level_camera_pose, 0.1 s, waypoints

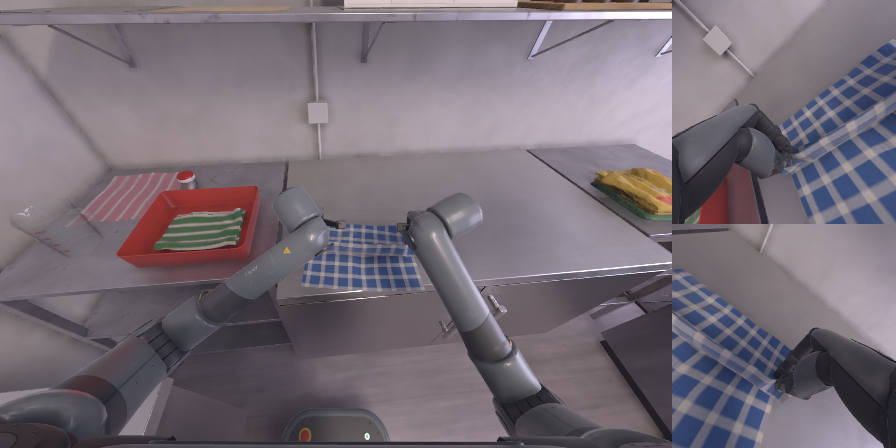R 208 481 399, 0 100 -2, 7 2 100, 0, tips 15 39 124, 24 51 125, 6 51 125, -13 48 121. L -55 483 419, -1 100 -2, -6 -2 -100, 0, tips 15 -39 123, 24 -51 125, 6 -52 125, -13 -47 121. Base. Head 0 46. Camera 558, 0 72 70, 100 0 0
R552620350500600498507502600000t500500500i500500500m500500500r500500500 L486621355499600498494498400000t500500500i500500500m500500500r500500500 B500500500 E500500

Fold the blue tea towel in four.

R552622348500600498509502600000t507538481i498477488m500488494 L486623353499600499492499400000t506467483i498522489m500511495r499499500 E501500
